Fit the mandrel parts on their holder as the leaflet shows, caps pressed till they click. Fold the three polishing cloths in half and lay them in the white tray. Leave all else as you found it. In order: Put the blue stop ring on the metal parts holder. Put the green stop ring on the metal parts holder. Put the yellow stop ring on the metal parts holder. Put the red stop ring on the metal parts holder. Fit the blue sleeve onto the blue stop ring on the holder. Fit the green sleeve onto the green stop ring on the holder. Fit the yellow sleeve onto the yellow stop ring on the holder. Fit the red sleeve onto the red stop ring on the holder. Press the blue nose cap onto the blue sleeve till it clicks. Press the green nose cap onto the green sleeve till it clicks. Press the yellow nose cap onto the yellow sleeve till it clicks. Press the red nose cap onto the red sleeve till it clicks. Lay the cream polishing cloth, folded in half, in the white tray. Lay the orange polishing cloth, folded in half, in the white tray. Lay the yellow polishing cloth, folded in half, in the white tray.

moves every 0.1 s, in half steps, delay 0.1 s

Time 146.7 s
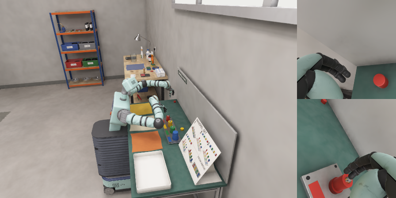C527 R520753676500600500584501555061t513502605i518576605m504576606e511729592 L556757781500600500441500420048t513491605i517430605m504430605e472720791

R471530577501486498500
R472534573503484499500
R475534563502486501500
R480528555502488501500
R485520541503490499500
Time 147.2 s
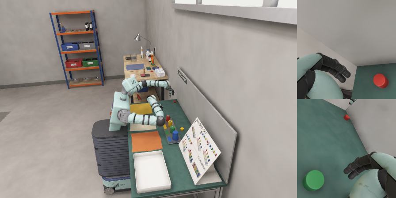C527 R513762697500600499575501566061t513502605i518576605m504576606e514737612 L556757781500600500441500420048t513491605i517430605m504430605e472720791

R489514528503494499500
R493508515502496501500
hold
hold
hold
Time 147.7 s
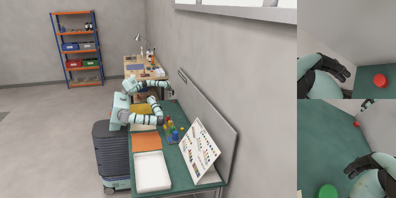C527 R511766704499600500571501571061t513502605i518576605m504576606e514741618 L556757781500600500441500420048t513491605i517430605m504430605e472720791

hold
hold
R499496496
hold
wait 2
R497502497
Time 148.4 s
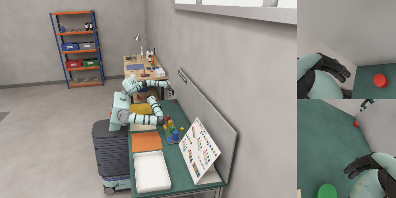C527 R511766704499600500571500571061t513502605i518576605m504576606e514741618 L556757781500600500441500420048t513491605i517430605m504430605e472720791

R497508497
R499514497
R498518499e496528501
R498524499
R499526497
